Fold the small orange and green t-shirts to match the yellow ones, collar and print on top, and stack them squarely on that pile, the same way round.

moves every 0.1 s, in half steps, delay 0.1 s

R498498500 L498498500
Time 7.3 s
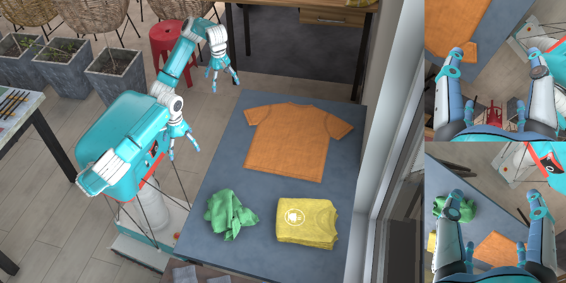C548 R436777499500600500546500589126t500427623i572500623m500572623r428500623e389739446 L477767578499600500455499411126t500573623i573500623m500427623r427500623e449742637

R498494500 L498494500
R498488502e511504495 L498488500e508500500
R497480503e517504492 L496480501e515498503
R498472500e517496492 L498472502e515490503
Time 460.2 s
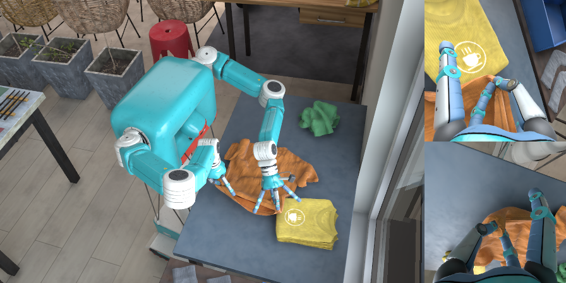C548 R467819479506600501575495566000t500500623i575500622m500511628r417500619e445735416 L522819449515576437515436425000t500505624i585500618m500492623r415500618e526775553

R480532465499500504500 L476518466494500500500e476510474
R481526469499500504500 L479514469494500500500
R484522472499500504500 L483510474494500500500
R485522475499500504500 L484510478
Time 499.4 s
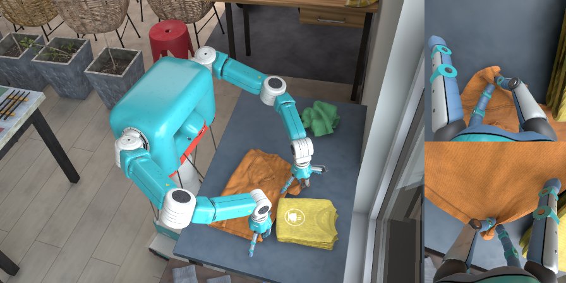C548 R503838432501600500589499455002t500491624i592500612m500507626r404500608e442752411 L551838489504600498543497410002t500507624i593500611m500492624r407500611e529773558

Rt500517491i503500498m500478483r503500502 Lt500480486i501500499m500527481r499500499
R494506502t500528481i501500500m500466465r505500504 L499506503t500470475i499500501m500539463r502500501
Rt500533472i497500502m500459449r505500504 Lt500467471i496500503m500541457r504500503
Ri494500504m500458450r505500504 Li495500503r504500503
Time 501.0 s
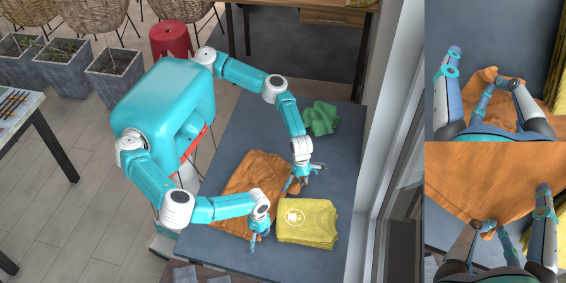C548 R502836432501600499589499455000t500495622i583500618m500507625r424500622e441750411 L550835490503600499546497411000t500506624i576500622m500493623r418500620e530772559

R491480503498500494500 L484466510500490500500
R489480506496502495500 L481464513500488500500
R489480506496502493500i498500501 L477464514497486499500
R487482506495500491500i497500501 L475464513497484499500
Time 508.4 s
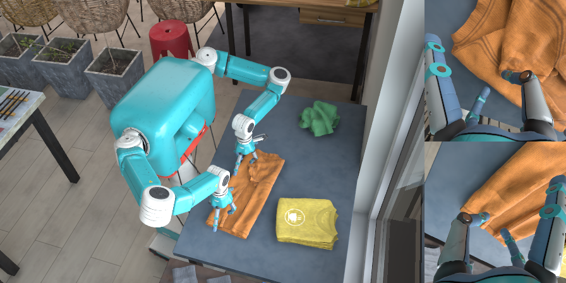C548 R470826454501600500593499463031t500478623i596500609m500522623r408500612e430737406 L497831519500600500585499447032t500523623i596500608m500477623r404500609e535778579

R499468517 L512468504500518500500
R502476512500496500500 L516464503500516500500
R503486508 L517466501500514500500
L519470500500512500500
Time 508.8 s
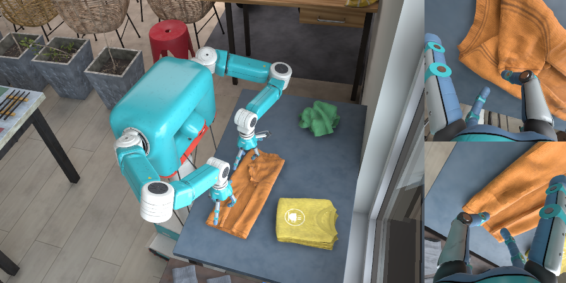C548 R471820457501600500594499467031t500478623i596500609m500522623r408500612e430734407 L500824519500600500577500437032t500523623i596500608m500477623r404500609e537773581

R498498501 L516476499500510500500
L512480498500506500500
L506488500
hold
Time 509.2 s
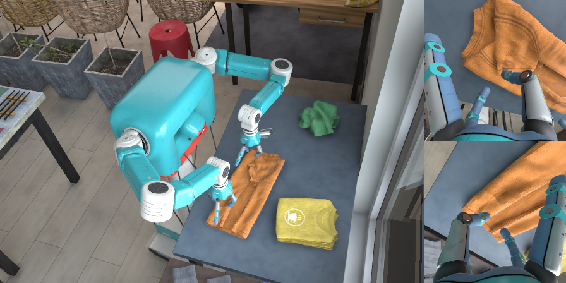C548 R471820457500600500594500467031t500478623i596500609m500522623r408500612e431734407 L504820519500600500573500432032t500523623i596500608m500477623r404500609e538770582

hold
hold
R499496503t500499500m500501500 L503498501499504498500
R499496504500498500500 L504496501499508498500
R499496509 L507496502500512500500
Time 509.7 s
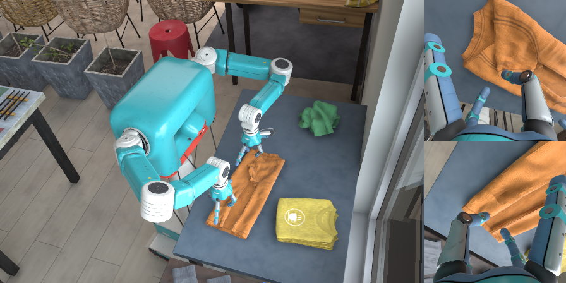C548 R471820458500600500594500467031t500478623i596500609m500522623r408500612e431734407 L504820519500600500572499431032t500523623i596500608m500477623r404500609e538769582

R499498511500498500500 L510496503500514500500
R499498511500496500500 L514496504500516500500
R500496513500496500500 L516496503500518500500
R499496517500496500500 L518496504500522500500
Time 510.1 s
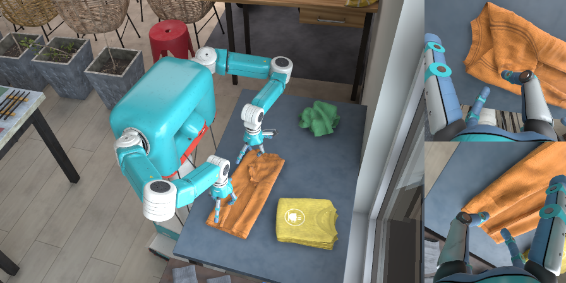C548 R471820460500600500595500469032t500477623i596500609m500523623r408500612e432734408 L507820519500600500564500423032t500523623i596500608m500477623r404500609e538769584

R500496519500494500500e517494511 L518496504500524500500
R501496521500494500500 L521496506499528498500
R500496525500494500500 L523496505499530498500
R501498527500494500500 L525496504500532500500
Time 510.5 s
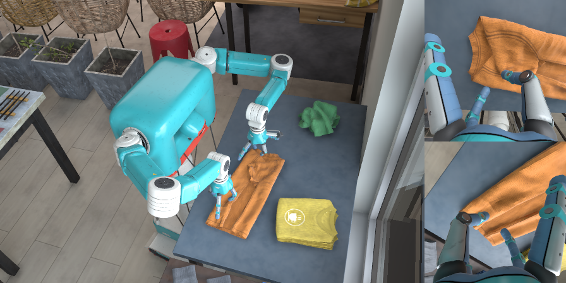C548 R471819464500600500596500473032t500477623i596500609m500523623r408500612e435733410 L512819520500600500548499412032t500523623i596500608m500477623r404500609e539767586

R503496527500494500500 L525496504500534500500
R503496527500494500500 L525496504499534498500
R503498528500492500500 L524496502499534498500
R503498528500492500500 L522496501500534500500
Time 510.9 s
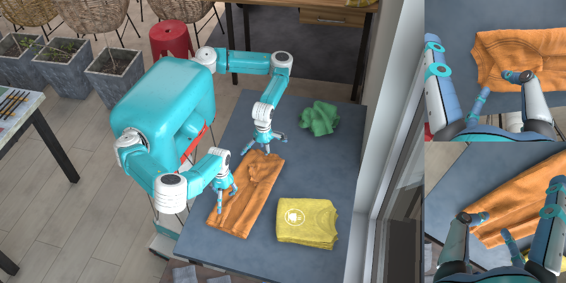C548 R472819469500600500597500478032t500477623i596500609m500523623r408500612e440733413 L517819521500600500525500403032t500523623i596500608m500477623r404500609e539766589

R504496530500494500500 L522496501500534500500
R506496530500494500500 L522496501500534500500
R506498530500494500500 L519496500499532498500
R506498530500492500500 L518498498499532498500
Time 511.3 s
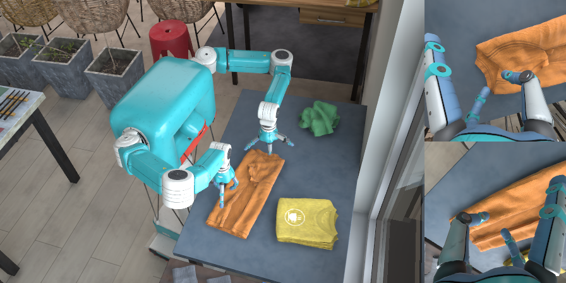C548 R473819476500600500599500483032t500477623i596500609m500523623r408500612e445734417 L522819521500600500500500400032t500523623i596500608m500477623r404500609e540764591

R506498530500492500500 L520498497500534500500
R506498530502490499500 L520498497500534500500
R506498530502490499500 L520498495499534498500
R506498530501490497500 L520498495499534498500
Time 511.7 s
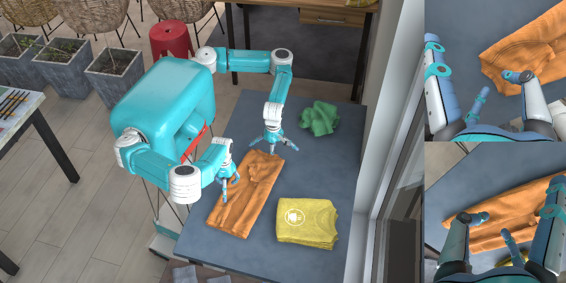C548 R475819482500600501599500489032t500477623i596500609m500523623r408500612e450735421 L527819521500600500475500403032t500523623i596500608m500477623r404500609e540764591

R507496532499492498500e521494525 L521498495500534500500
R507498533500492500500 L520498495500534500500
R507498532502490499500 L520498495500534500500
R507498532502490499500 L520498495500534500500
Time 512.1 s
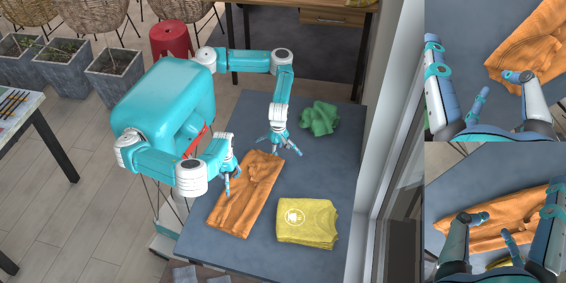C548 R477819489500600501600500496032t500477623i596500609m500523623r408500612e455734427 L531819519500600500451500413032t500523623i596500608m500477623r404500609e540763591

R507500533502490499500 L518498496499534498500
R510500537502490499500 L518500496499534498500
R511498539500492500500 L518500496500534500500
R511498539500492500500 L514500497500532500500
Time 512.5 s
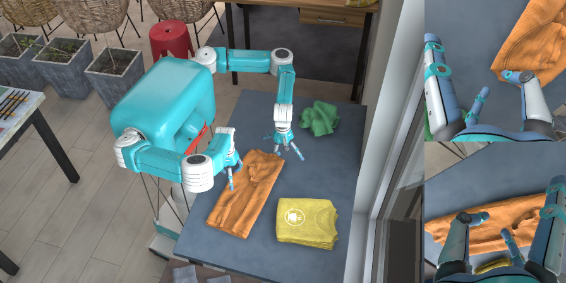C548 R479820496500600502600499504032t500477623i596500609m500523623r408500612e459736432 L536819518500600500431500428032t500523623i596500608m500477623r404500609e540763590

R510500541502490499500 L512498498499532498500
R511500545501490497500 L512498498499534498500
R514500546501490497500 L508500497500534500500
R515500550502492499500 L504500499500534500500
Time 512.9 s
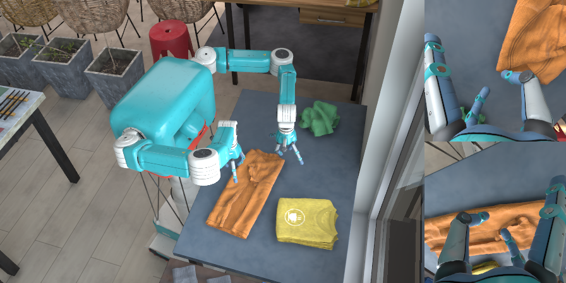C548 R482820505501600503599499510032t500477623i596500609m500523623r408500612e464738439 L539820518501600500415501447032t500523623i596500608m500477623r404500609e540762590

R516500554502492499500e521504550 L504500499500532500500
R522500564502488499500 L500502500500524500500
R528502575501486497500 L496502501500514500500
R533502578503486497500 L492502503500508500500
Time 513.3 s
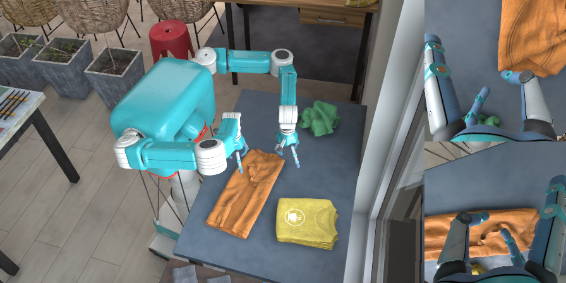C548 R487821517501600504598498518032t500477623i596500609m500523623r408500612e468739449 L539821517500600500406500466032t500523623i596500608m500477623r404500609e540763589

R534504575504488499500 L491506503500506500500
R533506560504488499500 L490506501500506500500
R529508543501490497500 L488506502e499496498
R527508524501494497500 L482508504499502498500e499498504
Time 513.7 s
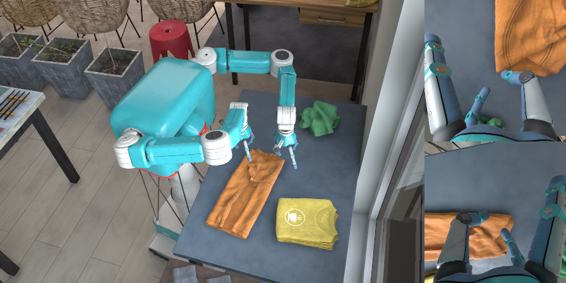C548 R494823532502600506596497527032t500477623i596500609m500523623r408500612e472745463 L538822518500600500404500470032t500523623i596500608m500477623r404500609e540764589

R527510512 L479508505499502498500
R527510504 L479510507
R523508499e501520502 L480506505
R512504498e501520497 L489502504
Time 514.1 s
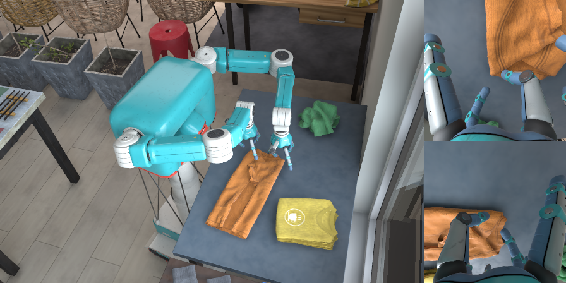C548 R501825534502600506596496529032t500477623i596500609m500523623r408500612e473748468 L534825519501600500404501471032t500523623i596500608m500477623r404500609e540764590

Re499508498
hold
hold
L494502502
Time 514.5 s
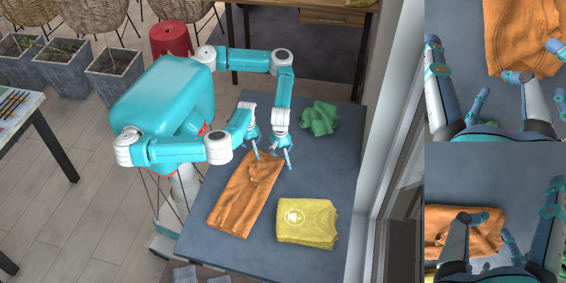C548 R501825534502600506596496529032t500477623i596500609m500523623r408500612e473750467 L533825519501600500404501471032t500523623i596500608m500477623r404500609e539763590

hold
R500494500
R500494500
hold
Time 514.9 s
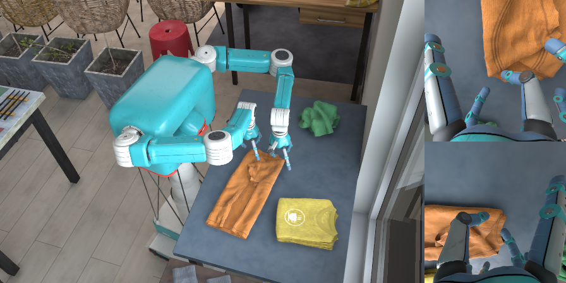C548 R502825534502600506596496529032t500477623i596500609m500523623r408500612e473750467 L533825519501600500404501471032t500523623i596500608m500477623r404500609e539763590

hold
hold
R500512500 L500510500
R500526500 L502526499
R500534500498500501500e501542502 L503536501501500502500
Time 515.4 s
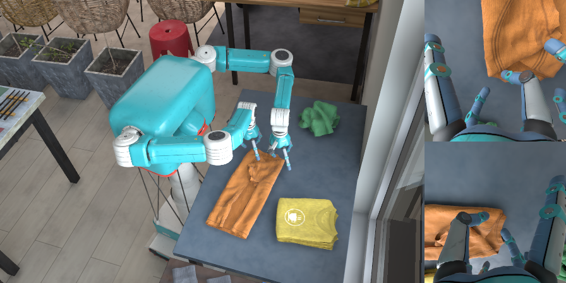C548 R502826534502600506596496529032t500477623i596500609m500523623r408500612e473751468 L533826519501600500404501471032t500523623i596500608m500477623r404500609e539764590

R500536500e500552500 L503536501
R500536500 L503534501
R501528502 L502528499
R498516501498500501500 L500518500
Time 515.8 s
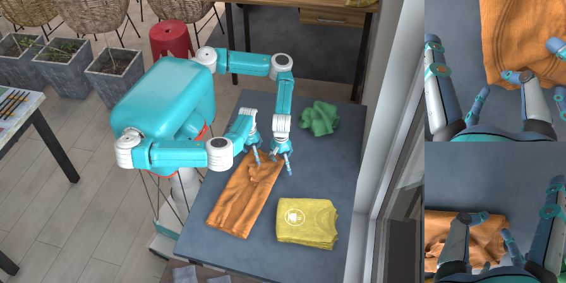C548 R502834533502600506596497529032t500477623i596500609m500523623r408500612e473759468 L534834519500600501404500471032t500523623i596500608m500477623r404500609e539769589

R498504501
hold
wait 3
R498500501 L498500501
R498502501 L498502501
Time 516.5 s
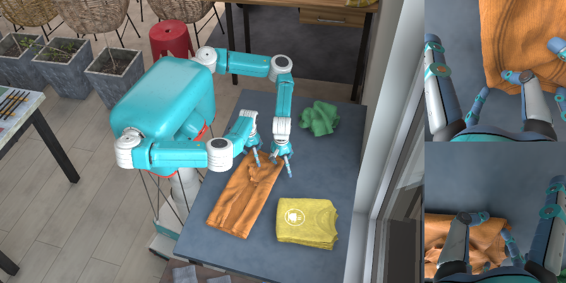C548 R502837533501600505596497529032t500477623i596500609m500523623r408500612e473761469 L534837519500600501404500471032t500523623i596500608m500477623r404500609e539770589

R499504503 L498504501
R499504503 L500504500
R498504501 L498506501
R500502500 L498506501
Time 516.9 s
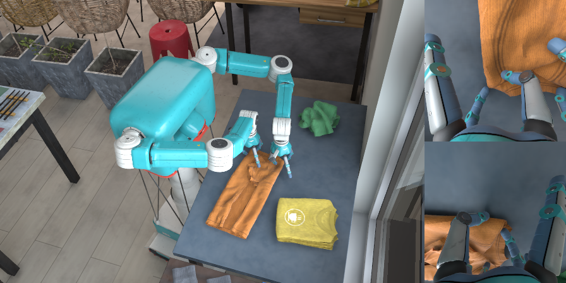C548 R502838534501600505596497529032t500477623i596500609m500523623r408500612e473761469 L534838519500600501404500471032t500523623i596500608m500477623r404500609e538771589

R500502500 L499506503500498500500
R500504500 L501504502t500501501
R498504501 L501504502500500500500
Rm500500501
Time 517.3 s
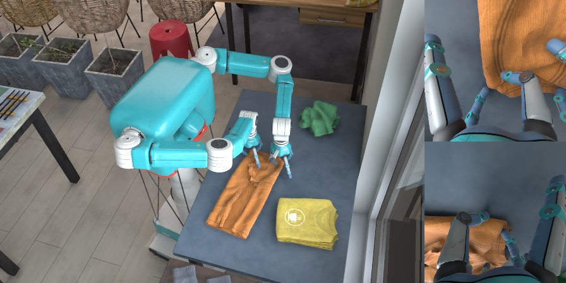C548 R502839534502600505596497529032t500477623i596500609m500523623r408500612e473762469 L534838519500600500404500471031t500522622i596500608m500477623r404500609e538771589

Lt500502501
Lt500502502
Lt500503502
hold
Rt500505500m500495500 Lt500497501m500505500
L501504502t500496500
Rt500505500 Lt500495500m500505500
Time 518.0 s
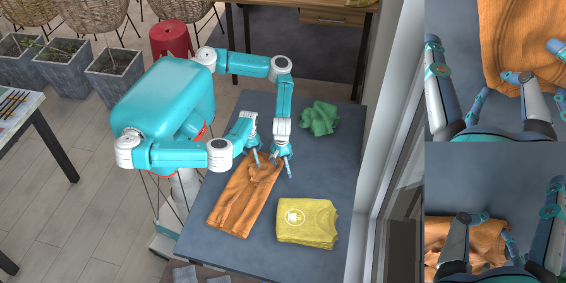C548 R502839534502600505596497529031t500478623i596500609m500522623r408500612e473762469 L534838519499600500404499471030t500521623i596500608m500478623r404500609e538771589

R500502500t500505500m500496500 Lt500501500m500505500
Rt500505500m500496500 Lm500505500
R500504500t500505500m500496500 Lm500505500
Rt500505500m500496501 Lm500506500
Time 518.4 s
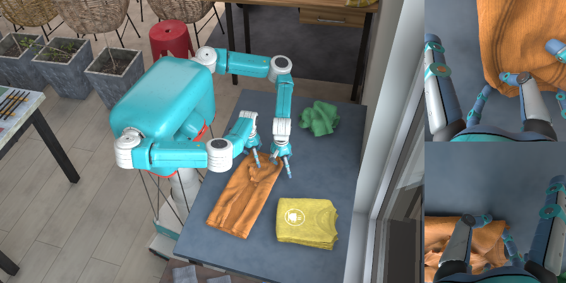C548 R502839534502600505596497529019t500484623i596500609m500517623r408500612e473762469 L534838519499600500404499471022t500519623i596500608m500484623r404500609e538771589

Rt500505500m500496501 Lm500506500
Rt500505500m500496501 Lm500506500
R497502499t500505500m500496500 Lm500506500
Rt500505500m500496500 Lm500507499
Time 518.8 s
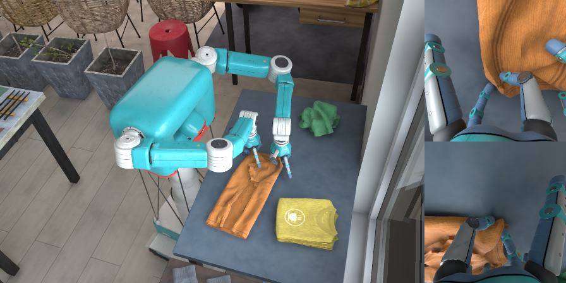C548 R502839534502600505596497529008t500490623i596500609m500512623r408500612e473762469 L534838519499600500404499471017t500519622i596500608m500489624r404500609e538771589

Rt500505500m500496501 Lm500508500
R498504501t500506500m500496501 Lm500508501
Rt500506499m500501500 Lm500508500
Rm500498499 Lt500493497i499500501m500513490r501500501
